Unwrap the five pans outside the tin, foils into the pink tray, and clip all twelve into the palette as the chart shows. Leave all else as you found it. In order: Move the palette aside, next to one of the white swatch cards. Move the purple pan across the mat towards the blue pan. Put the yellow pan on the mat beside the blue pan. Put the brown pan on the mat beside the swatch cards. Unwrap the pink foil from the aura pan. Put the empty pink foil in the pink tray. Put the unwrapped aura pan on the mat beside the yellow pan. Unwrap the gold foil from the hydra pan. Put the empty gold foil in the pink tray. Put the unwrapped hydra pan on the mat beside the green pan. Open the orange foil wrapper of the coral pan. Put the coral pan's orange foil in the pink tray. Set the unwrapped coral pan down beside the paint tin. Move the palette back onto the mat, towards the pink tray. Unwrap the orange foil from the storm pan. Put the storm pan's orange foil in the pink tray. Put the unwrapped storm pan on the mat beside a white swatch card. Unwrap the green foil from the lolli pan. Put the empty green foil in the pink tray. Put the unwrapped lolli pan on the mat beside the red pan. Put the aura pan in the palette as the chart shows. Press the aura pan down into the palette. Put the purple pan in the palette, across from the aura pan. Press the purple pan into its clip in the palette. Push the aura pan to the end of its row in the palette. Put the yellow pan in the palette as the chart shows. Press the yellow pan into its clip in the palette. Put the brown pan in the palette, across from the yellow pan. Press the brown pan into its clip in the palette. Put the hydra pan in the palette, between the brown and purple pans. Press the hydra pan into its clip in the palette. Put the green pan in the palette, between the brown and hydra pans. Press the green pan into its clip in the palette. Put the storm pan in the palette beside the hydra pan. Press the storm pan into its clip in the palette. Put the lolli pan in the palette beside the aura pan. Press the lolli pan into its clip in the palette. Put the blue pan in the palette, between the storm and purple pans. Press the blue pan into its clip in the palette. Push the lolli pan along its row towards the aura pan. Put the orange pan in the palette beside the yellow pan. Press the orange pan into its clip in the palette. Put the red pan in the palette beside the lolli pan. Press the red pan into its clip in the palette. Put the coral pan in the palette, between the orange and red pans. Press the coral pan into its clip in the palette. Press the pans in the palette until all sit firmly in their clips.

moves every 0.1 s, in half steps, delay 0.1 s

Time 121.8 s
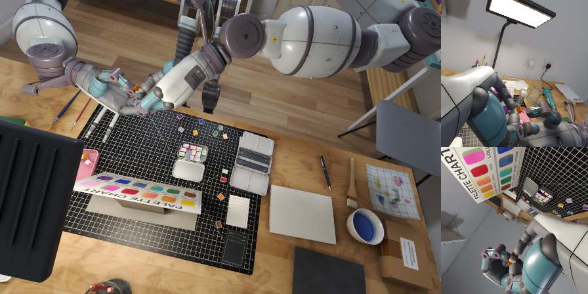C561 R471600336574436480561577481008t524538633i526579635m509554593e367627458 L470600335425564516521501598002t526458633i527428635m509444579e631567372

hold
hold
hold
R501498497498502501500
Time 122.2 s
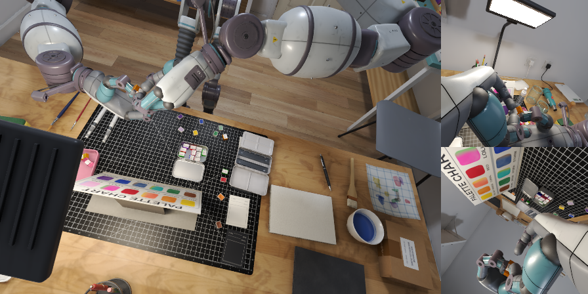C561 R473602336574436479561577481008t524538633i526579635m509554593e369629457 L470600335425564516521501598002t526458633i527428635m509444579e631567372

R502494495498504501500
R502492495500504500500
R502494499
R502498499
